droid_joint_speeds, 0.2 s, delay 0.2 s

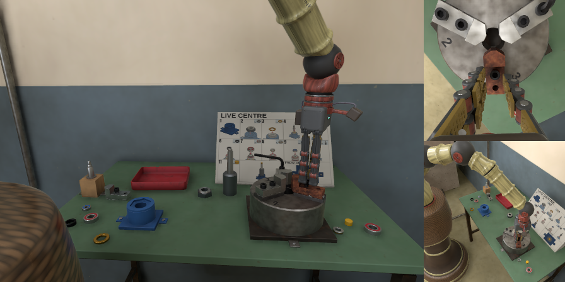R joints 42 44 20 69 0 48 -111, 561 -480 903, 0 0 -100, 93 -37 0, 26. Torso joints 274. Base. Camera -81 -373 1168, 93 22 -28, 23 -97 -1

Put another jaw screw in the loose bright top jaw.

[0.00, 0.12, -0.22, 0.12, 0.00, 0.00, 0.00, 0.92, 0.000, 0.000, 0.000, 0.00]
